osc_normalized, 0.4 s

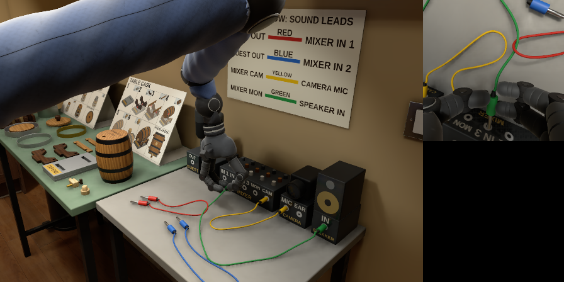R 807 -95 69, 8 -21 -97, -29 93 -23, 7, tips 0 -16 158, 15 14 160, -15 14 160. Camera 194 -773 595, 59 72 -37, 77 -63 0

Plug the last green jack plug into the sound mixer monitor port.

[0.127, -0.175, -0.175, -0.034, -0.006, -0.236, 1.00, 0.000, 0.000, 0.000, 0.000, 0.000, 0.000, 0.000, 0.000, 0.000]
